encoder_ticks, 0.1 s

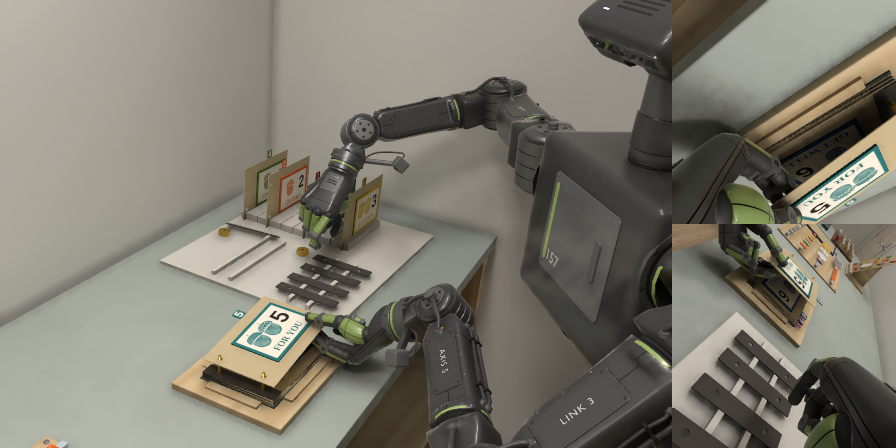R joints 86 103 -97 109 115 -52 -60, 346 -443 922, 8 -7 -99, 61 79 0, 33, tips 15 13 110, 16 80 110, 6 43 74, -10 40 66, -21 39 59. L joints 48 6 -88 112 -1 -71 -109, 407 -174 921, 80 -59 10, -1 15 99, 0, tips 15 -40 125, 24 -55 125, 6 -55 125, -10 -42 57, -22 -41 52. Torso joints 416. Base. Camera 567 738 1528, -18 -89 -42, -98 17 7
3029,3219,941,3294,3353,1461,1369,33,15,13,110,16,80,110,6,43,74,-10,40,66,-21,39,59,2598,2121,1046,3319,2034,1243,806,0,15,-40,125,24,-55,125,6,-55,125,-10,-42,57,-22,-41,52,416,0,0,2048

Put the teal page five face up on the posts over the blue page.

3029,3219,941,3294,3353,1461,1369,29,16,17,107,16,74,108,6,44,74,-10,40,66,-21,39,59,2598,2121,1046,3319,2034,1242,806,0,16,-49,122,23,-51,124,6,-52,124,-10,-42,57,-22,-41,52,416,0,0,2048
